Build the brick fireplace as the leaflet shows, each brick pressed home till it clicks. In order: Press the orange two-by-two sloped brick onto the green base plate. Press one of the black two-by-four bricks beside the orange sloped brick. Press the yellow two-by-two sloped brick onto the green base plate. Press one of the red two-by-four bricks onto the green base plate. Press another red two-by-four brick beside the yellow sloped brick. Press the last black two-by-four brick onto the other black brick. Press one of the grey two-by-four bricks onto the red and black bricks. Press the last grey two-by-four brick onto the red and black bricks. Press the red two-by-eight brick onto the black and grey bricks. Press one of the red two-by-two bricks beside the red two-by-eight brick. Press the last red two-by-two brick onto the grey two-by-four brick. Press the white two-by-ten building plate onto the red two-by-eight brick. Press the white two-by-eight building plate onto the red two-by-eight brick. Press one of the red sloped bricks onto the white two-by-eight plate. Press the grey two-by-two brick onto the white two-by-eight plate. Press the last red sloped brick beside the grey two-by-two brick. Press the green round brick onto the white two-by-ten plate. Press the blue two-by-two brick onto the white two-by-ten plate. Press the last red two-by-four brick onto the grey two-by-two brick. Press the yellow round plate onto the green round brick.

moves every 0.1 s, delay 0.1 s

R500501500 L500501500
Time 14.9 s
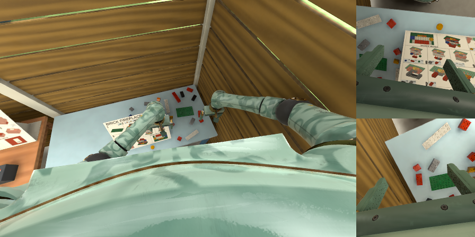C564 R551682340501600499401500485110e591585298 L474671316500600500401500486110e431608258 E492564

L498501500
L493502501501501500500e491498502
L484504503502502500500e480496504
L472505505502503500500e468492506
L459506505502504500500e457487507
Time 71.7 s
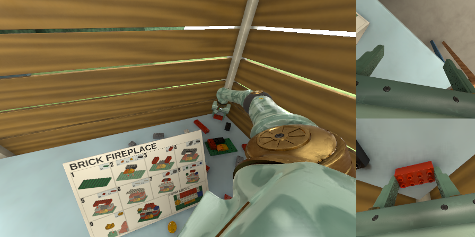C540 R573641422510597521409500542063e571560344 L403578218500600500433500425110e390538149 E452540

R500480496500485500500
R500475490500477500500
R498476482500471500500
R497480475500468500500
R498485470500467500500
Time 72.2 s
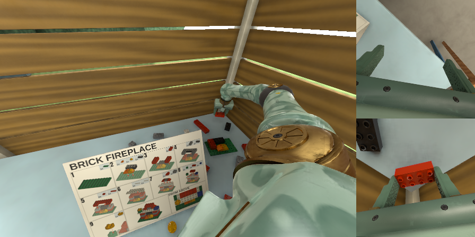C540 R573631418503597523401501511063e583551339 L403578218500600500433500425110e390538149 E452540

R498490466499466500500e526473481
R498494464499466500500e522479481
R498497464499466501500
R498499464499466501500
R499500464500466500500
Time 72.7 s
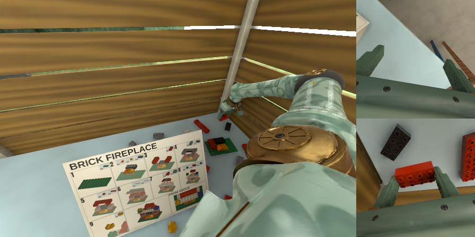C540 R572625400489597520413501450063e596537328 L403578218500600500433500425110e390538149 E452540

R499501463500466500500
R498501463499466500500
R499502463499466500500
R499502463500466500500
R500503463500467500500e511498483
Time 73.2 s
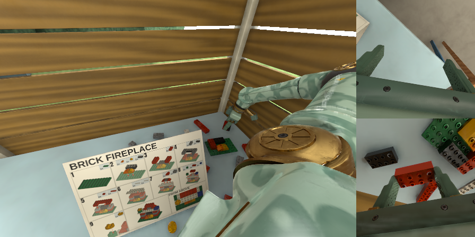C540 R571625380479597509460500408063e603530319 L403578218500600500433500425110e390538149 E452540

R500505465499469500500
R500507470499472500500
R500511480500479500500
R500514488500486500500
R500510495500493500500
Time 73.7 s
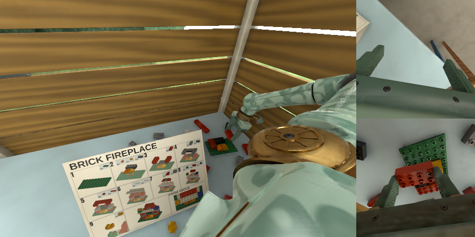C540 R571628363477597497515500401063e607530314 L403578218500600500433500425110e390538149 E452540

hold
hold
R501501500500500499500
hold
R500501500500500500500
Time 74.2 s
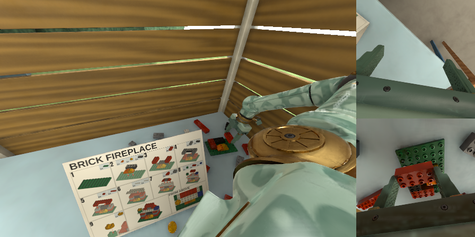C540 R571630363478597496519500402063e607531314 L403578218500600500433500425110e390538149 E452540

R500502500
R500510500499500500500
R500518499
R499518500
R499512500500501500500
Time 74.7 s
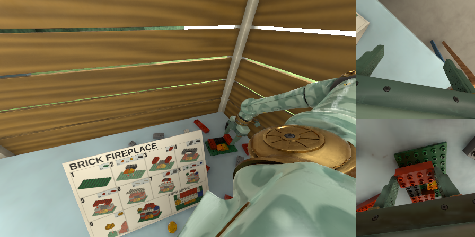C540 R571635362478597495519499402063e606532316 L403578218500600500433500425110e390538148 E452540

R499507499
R500505499
R500504500
R500504500
hold
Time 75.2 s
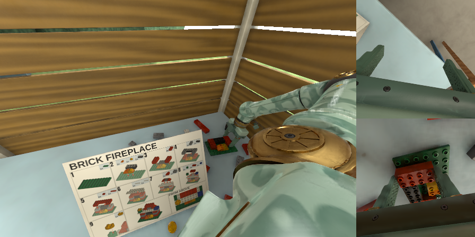C540 R570638362478597495518499402063e605534318 L403578218500600500433500425110e390538149 E452540

hold
R500505500
R500508500
R500511500
R500514500
R500512500
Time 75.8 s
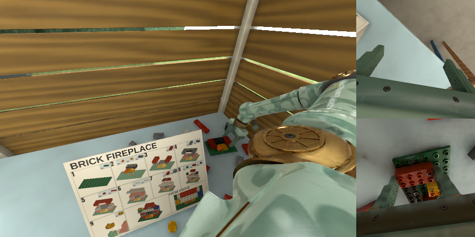C540 R570639363478597495518499402063e604535320 L403578219500600500433500425110e390538149 E452540

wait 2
R500509500
R500508500
R500506500
R500505500
R500503500
R500502500499500500510
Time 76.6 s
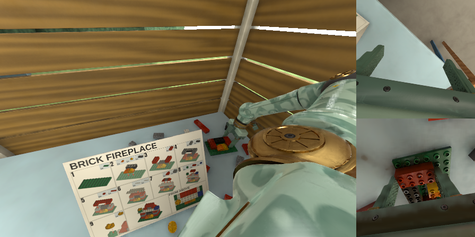C540 R570639363478597495518499402063e604535319 L403578218500600500433500425110e390538149 E452540

R500502500499500500506
hold
hold
hold
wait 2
R504487500503501487500
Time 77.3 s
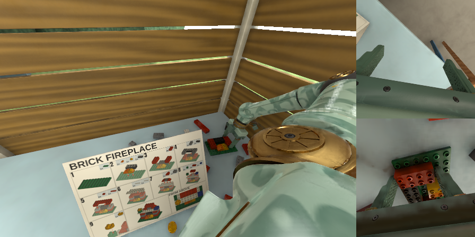C540 R570639362478597494518498402069e604535319 L403578218500600500433500425110e390538149 E452540

R507474504505504477500e499482498
R510473519504512483500
R514480535502520493500
R516490545500523499500
R517497549499524501511
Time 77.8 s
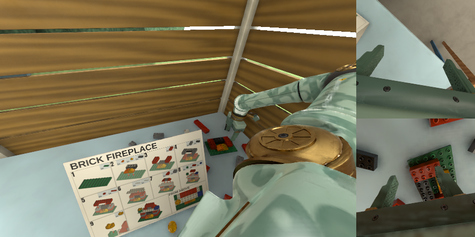C540 R576629373500600500496500400069e601532322 L403578218500600500433500425110e390538149 E452540

R517502548500524500500
R516505545501523500500
R512510534501518500500
R507514520500512500500
R504511509500506499500
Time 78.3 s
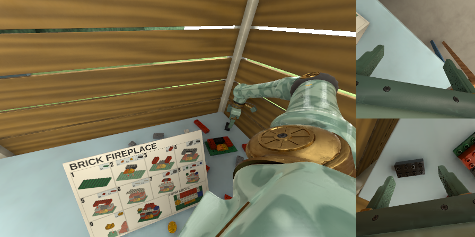C540 R583631395499600499458499409080e592542333 L403578218500600500433500425110e390538148 E452540

R501505502501502499500
hold
hold
R499509500
R498516500
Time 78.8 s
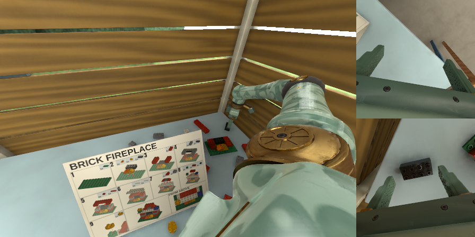C540 R583633396500600500455500411080e592543333 L403578218500600500433500425110e390538149 E452540

R498518500
R500516500
R500512499
R500507499
R500504500
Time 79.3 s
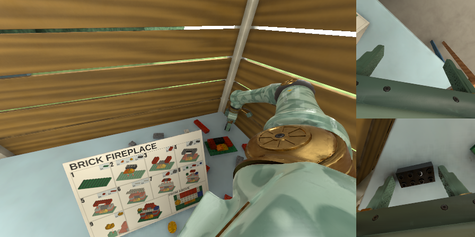C540 R583640396500600500455500411080e589547335 L403578218500600500433500425110e390538149 E452540

hold
hold
R500501500500500500460
R500501499500500500460
R500501499500500500460
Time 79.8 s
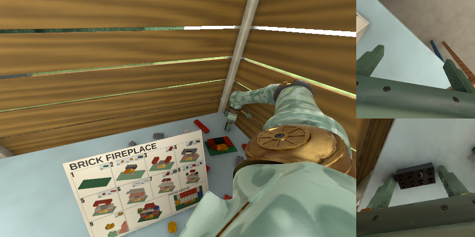C540 R583641396500600500455500410073e588547336 L403578218500600500433500425110e390538149 E452540

R501501500500500500490
R501501500500500500490
R500500500500500500490
hold
R500501500
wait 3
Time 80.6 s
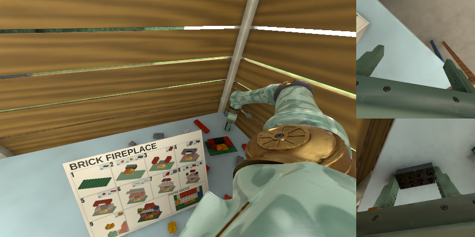C540 R583641396500600500455500410063e588547336 L403578218500600500433500425110e390538149 E452540

R498484499500506500500
R493468498500513500500
R480464495500519501500
R465470492500523501500
R455483487499524500500
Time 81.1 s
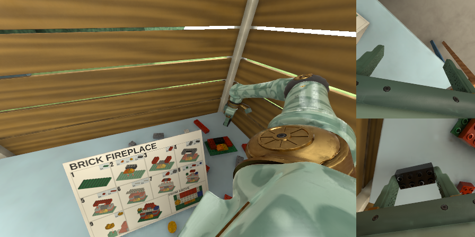C540 R577629395500600501437501422063e592542333 L403578219500600500433500425110e390538149 E452540

R453494480499525500500
R463500467499525501500
R476501455500525501500e514489486
R490503448500525501500
R499506449499524501500
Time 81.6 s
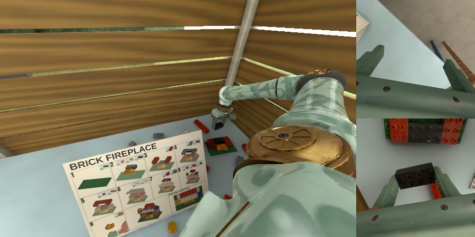C540 R558626376501600501407501463063e598536327 L403578219500600500433500425110e390538149 E452540

R502513462498518501500
R502516479499511501500
R502512490499506500500
R501505497
hold
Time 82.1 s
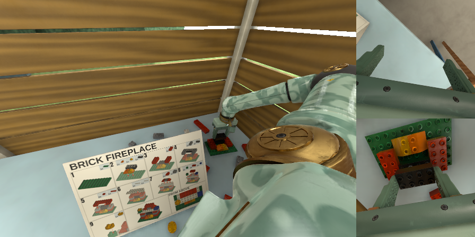C540 R558631365500600500402500482063e600533324 L403578219500600500433500425110e390538149 E452540

hold
R500505500
R500509500
R501508500
R500505500
R500504500
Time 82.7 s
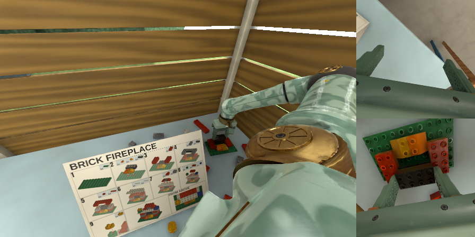C540 R558633365500600500402500482063e599534325 L403578218500600500433500425110e390538149 E452540

R500504500
hold
hold
R500505499
R500508499
R500511499
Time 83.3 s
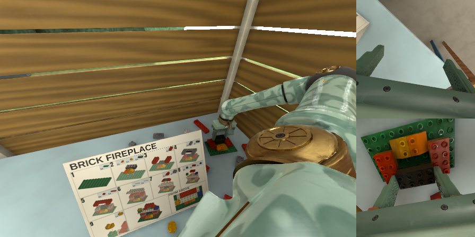C540 R558634365501600500402501481063e599534326 L403579219500600500433500425110e390538149 E452540

R500514499
hold
hold
R500510499
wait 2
R500509499
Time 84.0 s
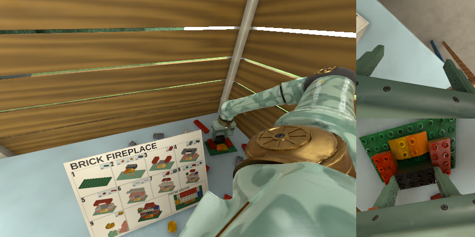C540 R558635365501600501402501482063e598535327 L403579219500600500433500425110e390538149 E452540

R500507499
R500506499
R500505499
R500503499
R500502499500500500513
hold
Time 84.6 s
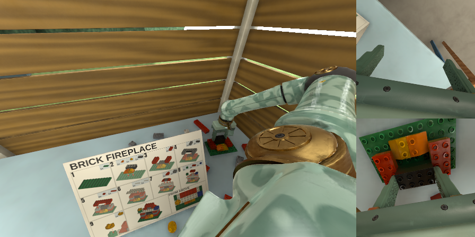C540 R558635365501600501402501482067e599534326 L403578218500600500433500425110e390538149 E452540

hold
hold
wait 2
R501484500500498500500
R503467499500495501500
R512460495500489501500e515482476
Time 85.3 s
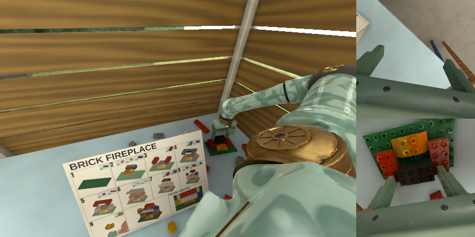C540 R559628364500600501402500478076e601531323 L403578218500600500433500425110e390538149 E452540

R523462491500482500500
R536475486500479500500
R544488480500478500504
R540498469499478500500e516488461
R529501459499478499500e515491459
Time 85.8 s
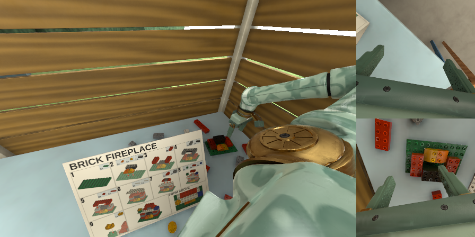C540 R575616357499600501415500447080e608522308 L403578218500600500433500425110e390538149 E452540

R512504452500478499500e511492462
R498509450500478499500e507494470
R493523458500479500500e505504485
R494535471500480500500e504513501
R496536484499485500500e502517511
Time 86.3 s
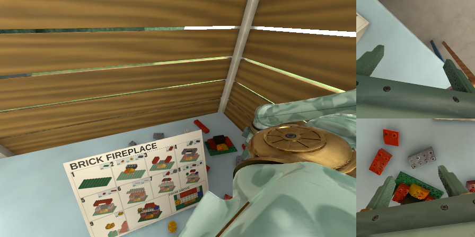C540 R578623334500600501443501418080e614520291 L403578219500600500433500425110e390538149 E452540

R498528493499490500500
R500515498500495500500
R500505500
hold
hold
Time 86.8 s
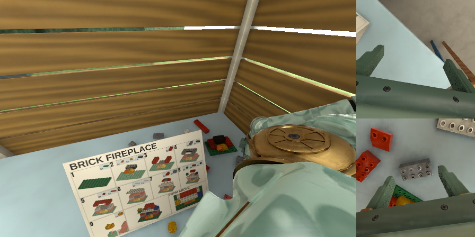C540 R578633330500600500455500411080e614526295 L403578218500600500433500425110e390538149 E452540

R499508501
R498515501500501500500
R498518501
R500517501
R500512500e499508505
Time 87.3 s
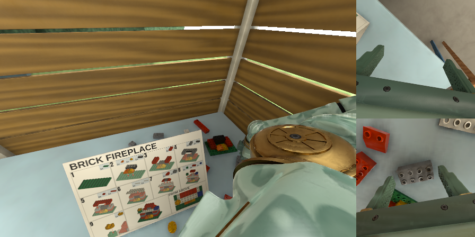C540 R577638331500600500454500411080e614529299 L403578218500600500433500425110e390538149 E452540

R500507500e500506502
Re500502501
hold
hold
R500501500500500500460
R500501499500500500460
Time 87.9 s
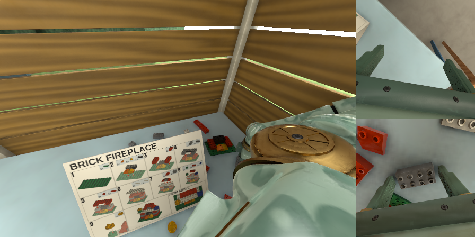C540 R577641331500600500454500411080e613531301 L403578219500600500433500425110e390538149 E452540

R500501499500500500460
R500501500500500500490
R500501500500500500490
R500501500500500500490
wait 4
R500485501500494500500
R500468504500488500500e502481483
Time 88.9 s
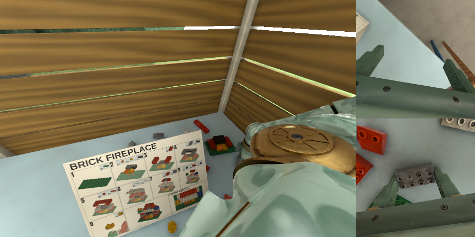C540 R577641331500600500454500411063e613531301 L403578219500600500433500425110e390538149 E452540

R498460513500483499500e500480486
R496461524500479499500e497484496
R493472537499478500500e495495512
R492485547500478500500e493507524
R491496551500478500500e491515532
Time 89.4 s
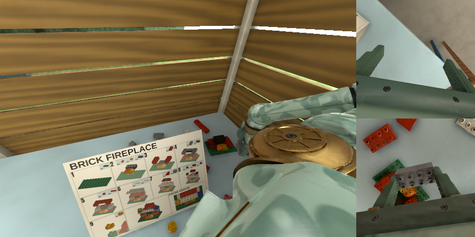C540 R575622341500600500484500401063e613523298 L403578218500600500433500425110e390538149 E452540

R491504549501479500500e489518533
R493511536501484500500e490516526
R496515520501490500500
R499511508501495500500
hold
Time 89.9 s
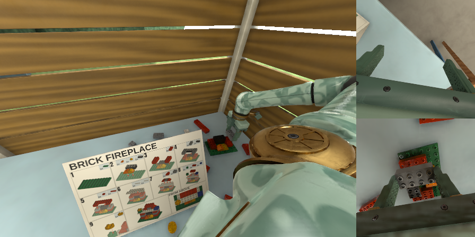C540 R571625362500600499517499401063e608531313 L403578218500600500433500425110e390538148 E452540

hold
R500501500
R500503500
R500510500
R500517500
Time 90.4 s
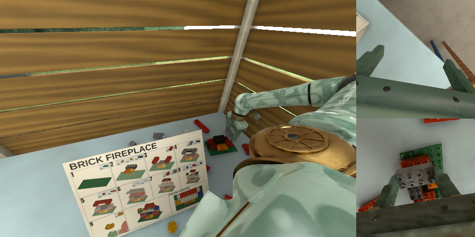C540 R571626363500600500518500402063e607532314 L403578218500600500433500425110e390538149 E452540

R500517499
R499512499
R499508499
R499505500
R500504500
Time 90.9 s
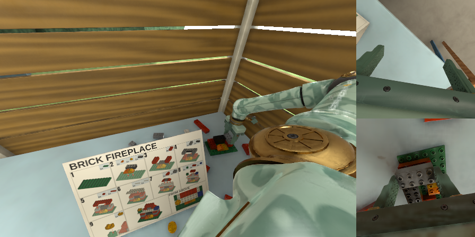C540 R571632363500600500518500402063e605534317 L403578218500600500433500425110e390538149 E452540

R501504500
hold
hold
R500505500500501500500
R500508500
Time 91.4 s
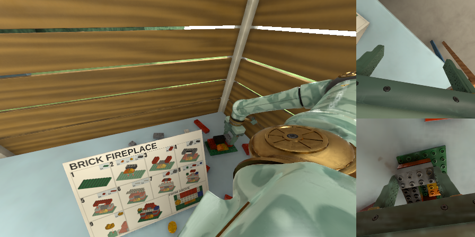C540 R571634363500600500518500402063e605534317 L403578218500600500433500425110e390538149 E452540

R500511500
R500514500
hold
R500511499
hold
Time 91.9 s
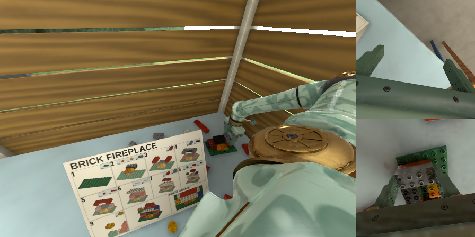C540 R571635363500600500518500402063e605534319 L403578219500600500433500425110e390538149 E452540

hold
R500509500
R500507500
R500506500
R500505500
R500503500
R500502500500500500510
R500502500500500500507
R500502499
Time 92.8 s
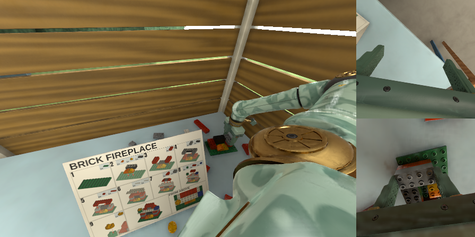C540 R571635363500600500518500402073e605534318 L403578218500600500433500425110e390538149 E452540

hold
hold
hold
R498485501500502500500
R494471503500505500500e506494490
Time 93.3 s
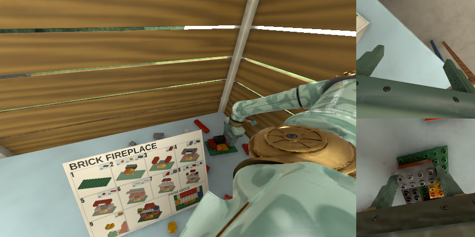C540 R570632363500600500516500401070e605533317 L403578218500600500433500425110e390538148 E452540

R479475510500513500500e499501502
R462487518500520501500
R453496523499523500500
R452500523499524500510
R451500522500525500500
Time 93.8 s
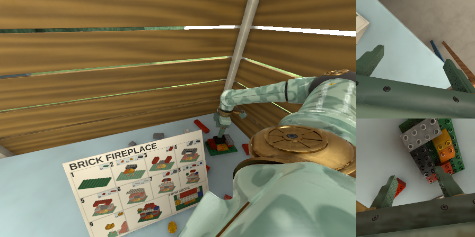C540 R551625372500600500482500402071e598538327 L403578218500600500433500425110e390538148 E452540

R450500521500525501500
R450501519500525501500
R448501516500525500500
R447501511500525500500
R447501507501524500500e462513520
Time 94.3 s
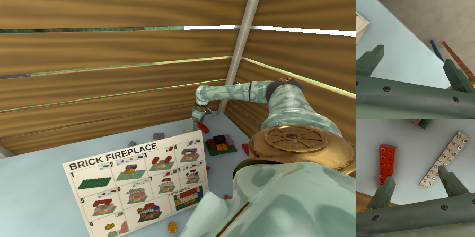C540 R523625381500600499439499421080e579549341 L403578218500600500433500425110e390538149 E452540

R447501503501524500500
R447500500500525501500
R447501495500525501500
R447501492500524500500
R447501490500524500500
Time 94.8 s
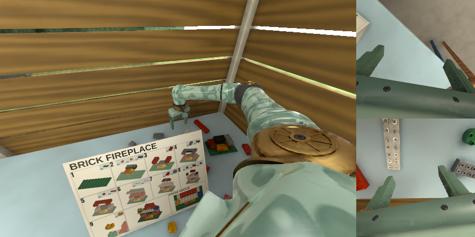C540 R497625381500600500412500452080e562554348 L403578218500600500433500425110e390538149 E452540

R449503489500524500500
R450507489500524501500
R456512490500522500500
R470516494500517500500
R484517497501511501500
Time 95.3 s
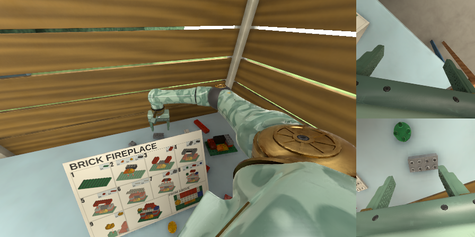C540 R470630376501600499400501496080e535559350 L403578218500600500433500425110e390538149 E452540

R495512498
hold
hold
R501501500500500500500
R501502500
R501508500
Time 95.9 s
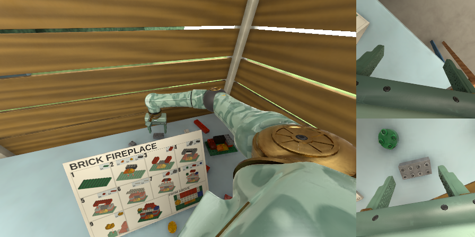C540 R468632375500600500400500500080e534560350 L403578218500600500433500425110e390538149 E452540

R500515500
R500518500
R501517500
R501512500
R500507500
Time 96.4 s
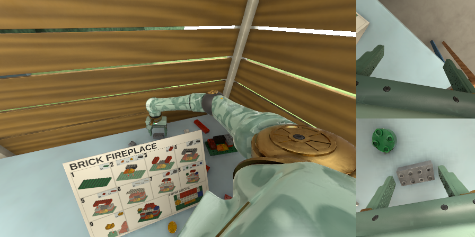C540 R468639375500600500400500500080e532563349 L403578218500600500433500425110e390538149 E452540

hold
hold
R500501500500499500460
R500501500500499500460
R500501500500500500460
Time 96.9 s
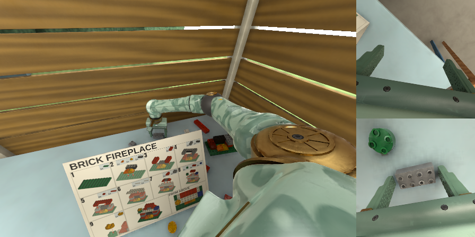C540 R468641376500600500400500499066e532564348 L403578218500600500433500425110e390538149 E452540

R501501500500500500490
R501501500500500500490
R500501500500500500490
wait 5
R503486499500494500500e507489504
R508472498500486500500
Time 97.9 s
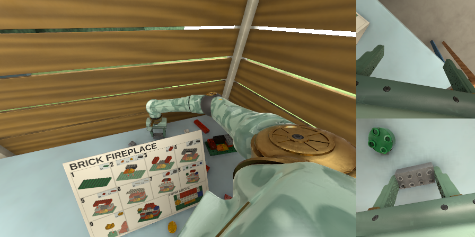C540 R468641376500600500400500499063e532564348 L403578218500600500433500425110e390538149 E452540

R521465495500479500500
R533466492500474500500
R543473490499471500500
R549482489499470499500
R552489488500470499500
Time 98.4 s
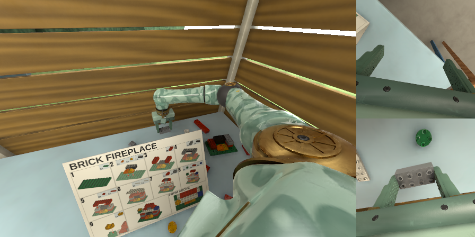C540 R484623372499600500411500455063e555554350 L403578218500600500433500425110e390538149 E452540

R554493488500470499500
R554497488500470499500
R554499488500470500500
R554501488499470499500
R554501488499470499500
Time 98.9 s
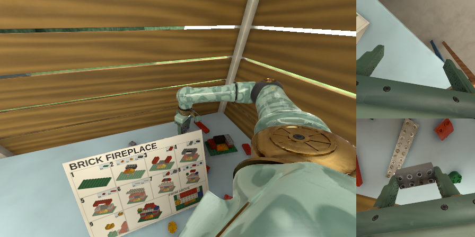C540 R513620366499600500449500414063e581547340 L403578218500600500433500425110e390538149 E452540

R553501488500470499500
R553501488500470500500
R551503489500472500500
R546506490500474500500e526486472
R531512493500481499500
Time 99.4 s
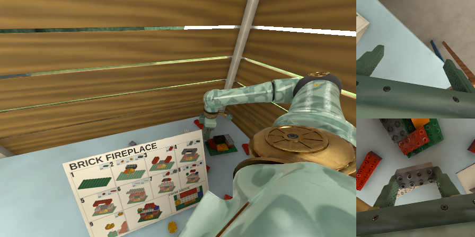C540 R538621360499600500496500400063e597538328 L403578218500600500433500425110e390538149 E452540

R517515496500488499500
R507511498500494499500
R503504500
hold
hold
